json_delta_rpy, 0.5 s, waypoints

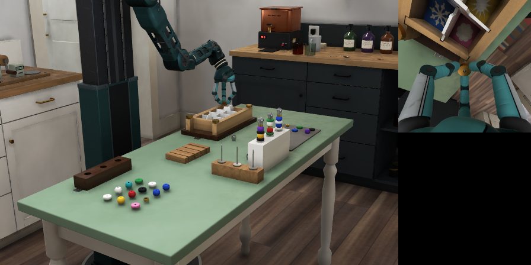R 124 476 82, -1 0 -100, -100 -10 1, 21, tips 0 -20 151, 16 9 151, -16 9 151. Base. Camera 1353 -1413 644, -56 77 -30, 81 58 -2

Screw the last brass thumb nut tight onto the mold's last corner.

{"arm": {"position": {"x": 0.0, "y": -0.3, "z": -0.1}, "rotation": {"roll": 0.0, "pitch": -0.1, "yaw": 7.0}, "grip": 0.15, "thumb": {"thumb_x": 0.0, "thumb_y": -1.0, "thumb_z": 0.0}, "index": {"index_x": 1.0, "index_y": 0.0, "index_z": 0.0}, "middle": {"middle_x": -1.0, "middle_y": 0.0, "middle_z": 0.0}}}
